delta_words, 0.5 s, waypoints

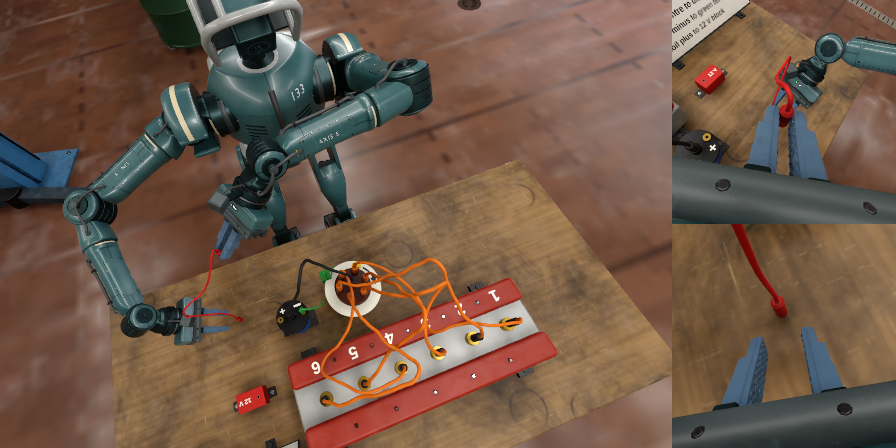R -373 877 131, 64 76 10, 16 0 -99, 32. L -261 565 220, -54 64 -54, -71 1 71, 10. Base. Camera 1711, -6 90 43, 100 7 0

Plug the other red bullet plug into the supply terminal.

R right 16 up 2 away 1 tipaway 0 L right 0 close 10 B500500500
